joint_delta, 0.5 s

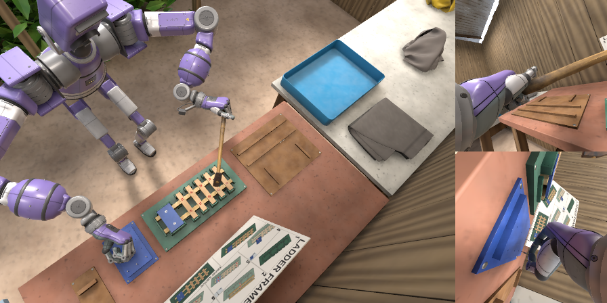R joints 127 67 -110 100 3 -34 21, 682 -382 845, 67 -62 -41, 68 74 0, 0, tips 17 40 106, 20 51 108, 7 43 68, -10 41 60. L joints 135 52 -124 126 -4 -93 134, 609 242 882, 76 10 -64, -52 -49 -69, 0, tips 64 -97 79, 22 -37 62, 5 -41 52, -12 -41 48. Torso joints 272. Base. Camera 903 -226 1770, -23 37 -90, 75 65 8

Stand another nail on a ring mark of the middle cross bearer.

R570433487505599466441501t500502499i500497499m500500501r500500500 L605557562452855742346500t500501501i501498497m500496500r500499499 T499 B500500500
